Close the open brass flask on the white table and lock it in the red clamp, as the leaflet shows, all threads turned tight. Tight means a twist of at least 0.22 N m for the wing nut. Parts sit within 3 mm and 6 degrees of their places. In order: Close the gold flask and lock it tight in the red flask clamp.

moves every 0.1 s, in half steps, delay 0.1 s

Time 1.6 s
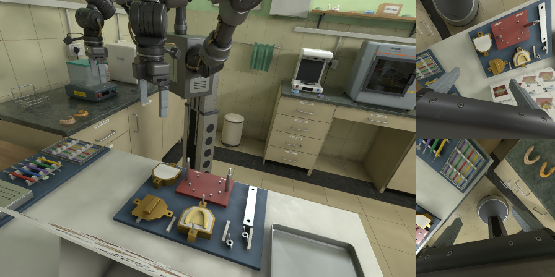C528 R391563480500600500439500579110e392466541 L465558394500600500561500421110e522477422

R502500497 L502502497 B492500476
R502500497 L504502498
R502500497 L504502498
hold
hold
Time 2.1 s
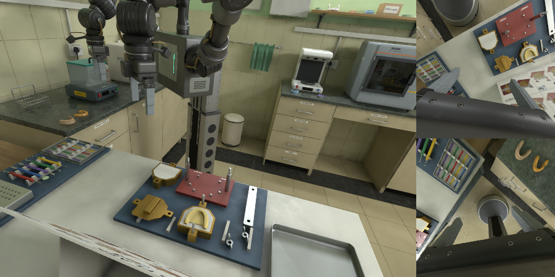C528 R390563486500600500443500582110e394466549 L459558396500600500556500417110e516477421

hold
hold
hold
hold
L502504497500504500500
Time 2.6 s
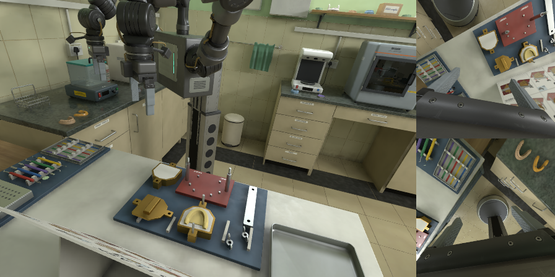C528 R390563487500600500443500582110e394466549 L459558396500600500556500417110e516477421

L517518484500524500500
L533538469500550500500
L555560449500580500500
L566574437500600500500
L573582430500610500500
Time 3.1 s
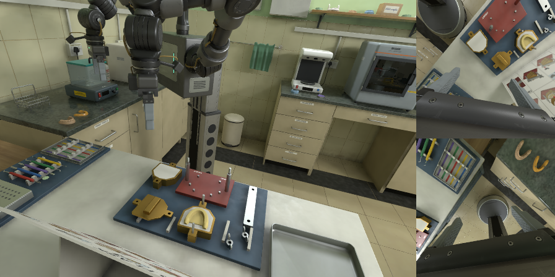C528 R390563487500600500443500582110e394466549 L466567389500600500519500402110e519480419

L573582430498612499500
L573582430498614499500
L573582430498614499500
L571582429499612502500
L574582428499612502500
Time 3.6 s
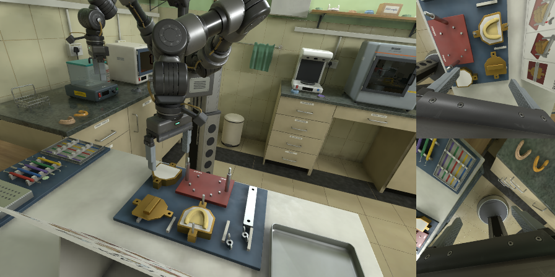C528 R390563486500600500443500582110e394466549 L485589369500600501424500435110e524492412

L574582428497612501500
L569580432498608499500
L558570444498592499500
L544556454497570501500
L527538472497544501500
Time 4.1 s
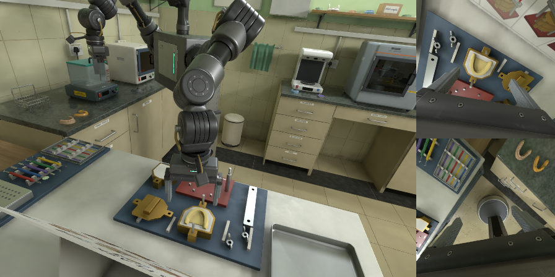C528 R390563486500600500443500582110e394466549 L501608354500600501401500514110e520503406

L514524488497522501500
L504510498
hold
L498498499500500500500
hold
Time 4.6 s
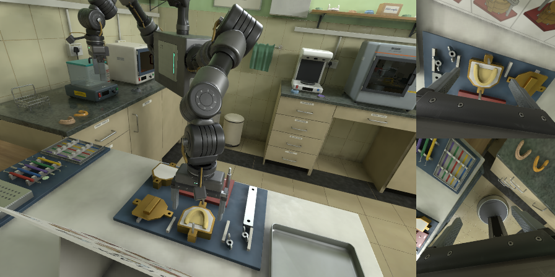C528 R390563486500600500443500582110e394466549 L503611352500600500403500524110e520505405

hold
hold
hold
L499526502
L501554503
L502568504
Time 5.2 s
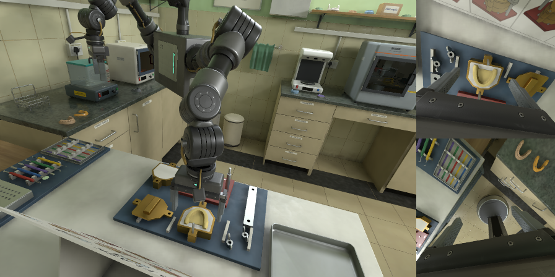C528 R390563487500600500443500582110e394466549 L503614352500600500403500524110e519506404

L500558500
L500542500
L499526502
hold
L499502502
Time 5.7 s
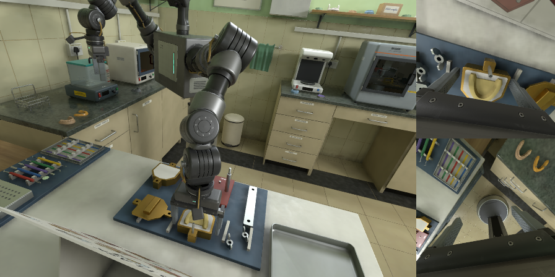C528 R390563486500600500443500582110e394466549 L503626353500600500403500524110e518515401

hold
L500500500498500499460
L500500500498500499460
L500498500500500500460
L500498500500500500460
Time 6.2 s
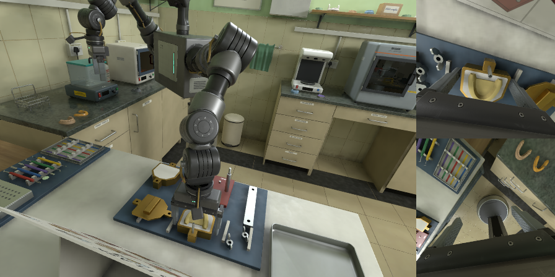C528 R390563486500600500443500582110e394466549 L503626352500600500403500524096e518515401

L500498500500500500460
L500498500500500500490
L500498500500500500490
L500498500500500500490
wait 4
L500472504
L501444510
L503424537500502500500
